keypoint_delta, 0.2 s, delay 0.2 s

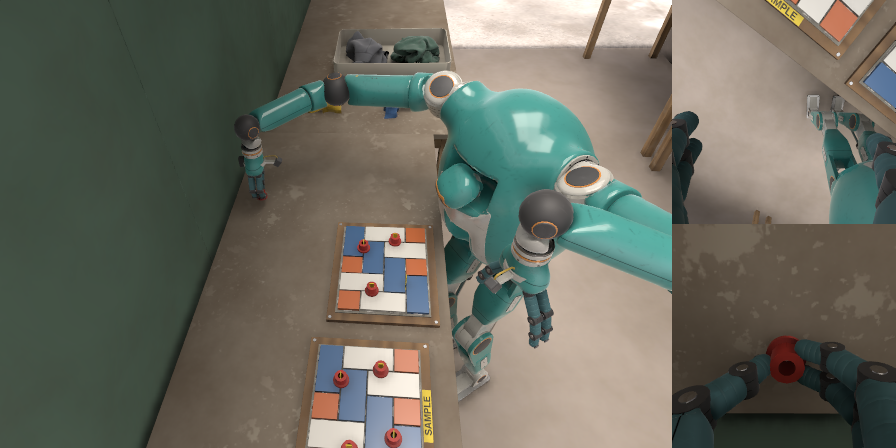R -286 944 1066, -1 100 0, -3 0 -100, 16, tips 0 -17 145, 12 16 146, -12 17 146. L 278 711 462, 0 100 0, -46 0 89, 126, tips 0 75 145, 12 -74 147, -12 -74 147. Base. Camera 995, -4 72 69, 100 5 0

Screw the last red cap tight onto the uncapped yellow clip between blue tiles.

R564463449489501483501501514t500513495i500490496m500490497 L500500500 B500500500
